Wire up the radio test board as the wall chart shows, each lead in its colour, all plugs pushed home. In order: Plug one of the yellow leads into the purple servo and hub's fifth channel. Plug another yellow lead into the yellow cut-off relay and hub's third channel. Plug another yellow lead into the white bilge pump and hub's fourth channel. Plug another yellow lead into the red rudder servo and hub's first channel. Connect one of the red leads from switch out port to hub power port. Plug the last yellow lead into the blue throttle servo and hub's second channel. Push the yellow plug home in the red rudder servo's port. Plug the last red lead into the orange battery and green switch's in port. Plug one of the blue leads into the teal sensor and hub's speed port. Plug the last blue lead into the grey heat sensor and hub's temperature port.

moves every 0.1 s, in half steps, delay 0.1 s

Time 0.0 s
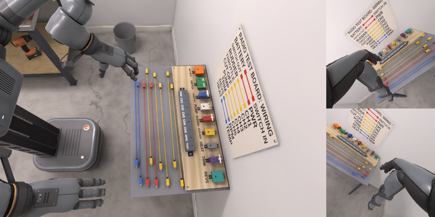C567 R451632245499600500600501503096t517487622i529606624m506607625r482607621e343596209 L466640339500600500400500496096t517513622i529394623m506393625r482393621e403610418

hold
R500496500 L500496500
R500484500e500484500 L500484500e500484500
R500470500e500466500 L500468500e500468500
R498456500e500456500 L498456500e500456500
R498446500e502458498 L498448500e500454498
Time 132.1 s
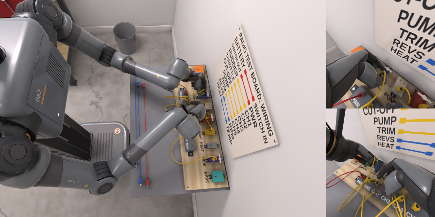C567 R540697333470578555594513532011t517527624i525565625m506544575r487540567e454669253 L557695355540578453453473416010t517472624i525435625m506456575r487460567e442672385

R500500502t500501500i500499500
R500502506t500503500i500496500
R500502506t499505500i499493500
Rt499505500i499493500
Rt500505500i500494499
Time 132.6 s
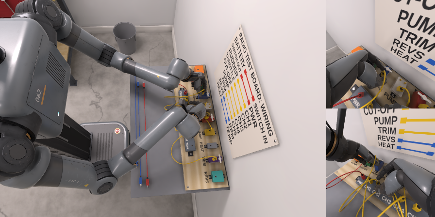C567 R539698334470578555594513532005t517531624i525560626m506544575r487540567e454669254 L557695355540578453453474416010t517472624i525435625m506456575r487460567e442672385

Rt500505500
Rt501503499i500495499
Rt500506498i499492498m500500498r500500499 Lm500500499
Rm500500497r500500497
Rm500500497
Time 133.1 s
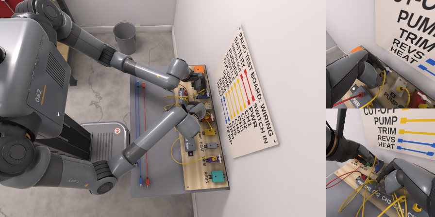C567 R539697334470578555594513532000t517535623i524553625m506544573r487540565e454669254 L557695355540578453453474416010t517472624i525435625m506456574r487460567e442672385

R500502496t501505499i500494498m500500497r500500497
R502504494m500500497r500500497
R502508496m500500497r500500497 Lm500500501
R502512498m500500497
R502518498t500505499i499497499r500501498
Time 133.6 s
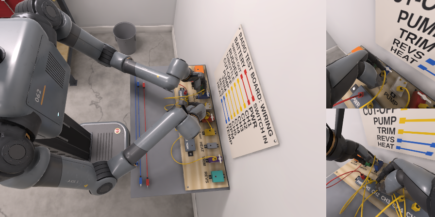C567 R540698333471578556594513532000t517535624i524552624m506544568r487540561e454669254 L557694355540578453453474416010t517472624i525435625m506456575r487460567e442672385

R502524500t500504499
R504524500500500502500i500498499m500500501r500501500
R504524502t499503499m500500502r500500502
R500516502i500499500
R496516500m500500502r500500502
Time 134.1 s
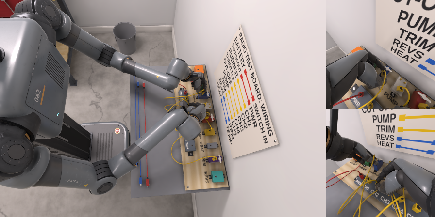C567 R540699333470577556594513532000t518533624i524552624m506544569r487541561e455669254 L557694355540578453453474416010t517472624i525435625m506456575r487460567e442672385

R496516498t500507499i500496499m500500501
R498516496m500500499r500500499
R500516498t500505499i500497499
R500518500t499504499r500500499
Rm500500501r500500501
Rt499503499i500498499m500500502r500500502
hold
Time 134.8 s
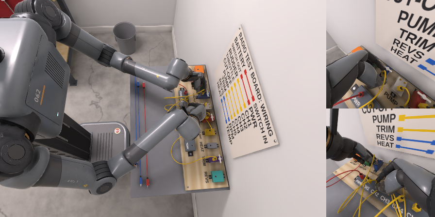C567 R540699333470577556594512532000t518534624i524552625m506544569r487541562e454669254 L557694355540578453453474416010t517472624i525435625m506456575r487460567e442672385

Ri500499500m500500502r500500502
R500516500m500500502
R498508500
R496504500m500500501r500500501
R494504500t499501500i500502500m500500501
R492504497t499497500i501507500m500500502r500499502
Rt499494500i501510500m500500503r500499502
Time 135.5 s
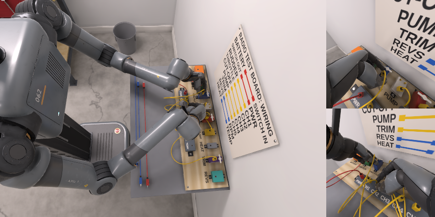C567 R540699333470577556594513532000t517535624i524555625m506543573r487541565e454670253 L557695355540579453453473416010t517472624i525435625m506456575r487460567e442672385

Rt500494500i501510500
Rt500496500i501508500
Ri500504500
R500498500i500500499
R500488498i500499500
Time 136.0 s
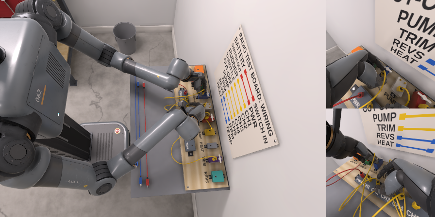C567 R539700333470577556594513532010t517528624i525566625m506543575r487540566e453670253 L557695355540579453453474416010t517472624i525435625m506456575r487460567e442672385

R500476496i500499500
R504460494
R507448490
R509442485494504498500
R513440481488510495500
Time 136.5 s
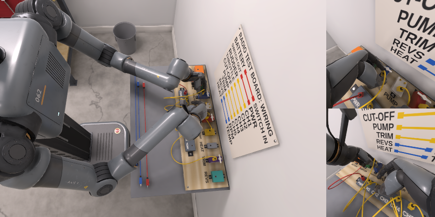C567 R540690331470578556594513532010t517528624i525565625m506543575r487540566e456668252 L557695355540578453453474416010t517472624i525435625m506456575r487460567e442672385

R518442475482516493500
R524448472476522492500
R530462466474522492500
R537472462477522490500
R541490457477522490500 Lm500500499
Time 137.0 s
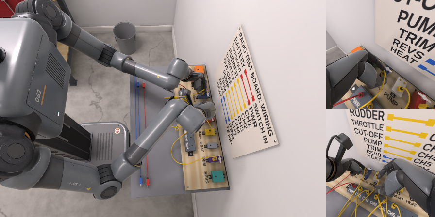C567 R547677323484589543599511513010t517528624i525565625m506543575r487540566e462663250 L557695355540578453453474416010t517472624i525435625m506456575r487460567e442672385

R541502457477522490500
R539518463474522492500
R534532468474522492500
R523534480477522490500 Lm500500501
R511532493477522490500
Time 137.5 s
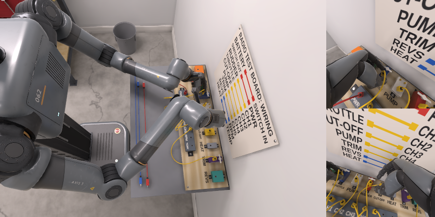C567 R558681312499597523600504491010t517528624i525565625m506543575r487540566e465661251 L557695355540579453453474416010t517472624i525435625m506456574r487460567e442672385

R502522500481520491500
R500512502484514493500e505496508
R498506502490508497500
hold
R500502500500500500500
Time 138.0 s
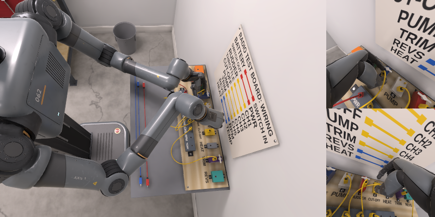C567 R559686311506599509598496478010t517528624i525565625m506543575r487540566e466660254 L557695355540578453453474416010t517472624i525435625m506456575r487460567e442672385

hold
hold
hold
R508518501t500501500
R516536501t501509498i500492498m500500498r500501499
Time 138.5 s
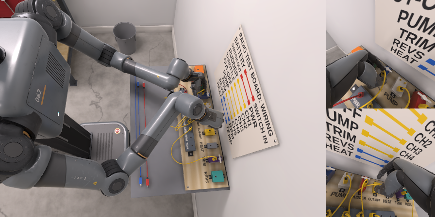C567 R559687311506599509598496478010t517528624i525565625m506543575r487540566e466660254 L557695355540578453453474416010t517472624i525435625m506456575r487460567e442672385

R514546503t500502500i500498500m500501500r500500501
R506548502t500506499i499495499m500500499r500501500
R500542500t501515495i499486495m500500498r500500498
R500532500t500501500i500499500m500500501r500500501
R500520500t500493502i501506502m500500501r500500501
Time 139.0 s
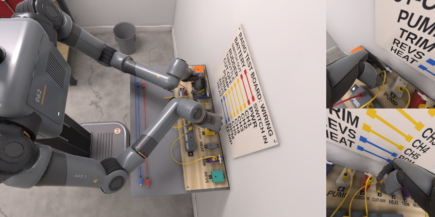C567 R561697311506599509598496479000t517541621i524553622m506544573r487541565e464662255 L557695355540579453453474416010t517472624i525435625m506456575r487460567e442672385

R496512500
R490506501
R482502501
R478498500
R476498498 Lm500499500
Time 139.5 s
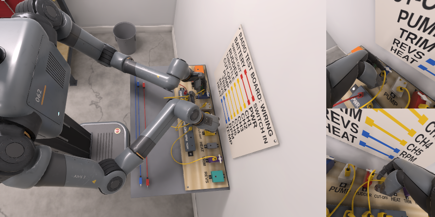C567 R558700311506599509598496479006t517531624i525562625m506544575r487541567e462664254 L557695355540578453453474416010t517472624i525435625m506456575r487460567e442672385

R476500498
R480500499
R482500497
R484498497
R486498499 Lm500501500
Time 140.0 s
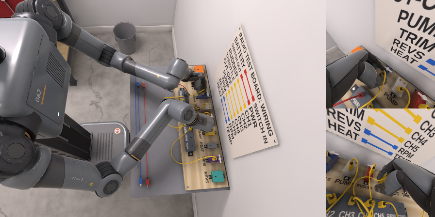C567 R553700311506599509598496479006t517531624i525563625m506544575r487541567e459666252 L557695355540578453453474416011t517472624i525435625m506455575r487460567e442672385

R488500499
Re501498492
R500496502t499497500i500502500
R512486501
R522476502t500498500
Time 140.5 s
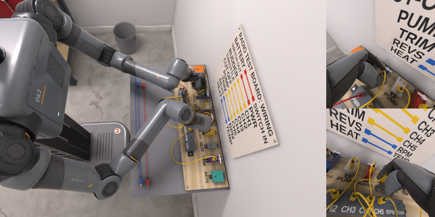C567 R551699311506599509598496479008t517529624i525564625m506544575r487541567e458666251 L557695355540578453453474416010t517472624i525435625m506456575r487460567e442672385

R530464500
R532456500
R524454500
R514456501
R504468500
